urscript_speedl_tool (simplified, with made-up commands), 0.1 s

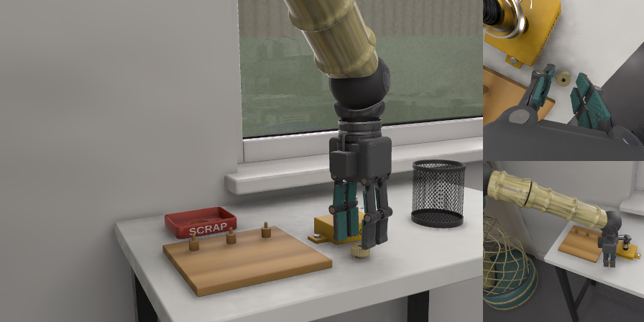R 176 247 721, 1 100 0, 63 -1 -78, 41. Base. Camera 1222, -1 18 98, 100 4 0

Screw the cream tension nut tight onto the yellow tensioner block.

speedl(in_tool([-0.002, 0.001, 0.029, 0.00, 0.00, 0.00]), a=5)
rq_move(161)
set_base([0.000, 0.000, 0.00])
